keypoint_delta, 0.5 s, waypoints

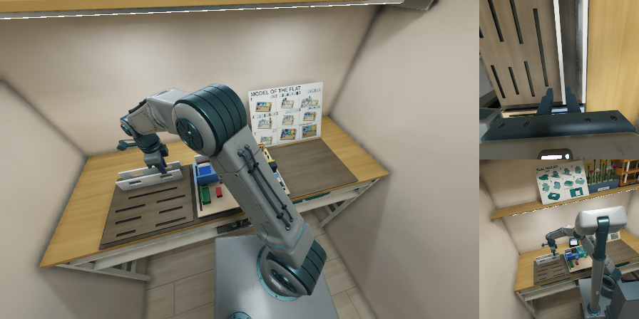R -315 526 404, 0 100 0, -26 0 97, 24. Base. Camera 644, 0 76 65, 100 0 0

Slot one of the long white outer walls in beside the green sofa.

R437519492497501500497501500 B500500500
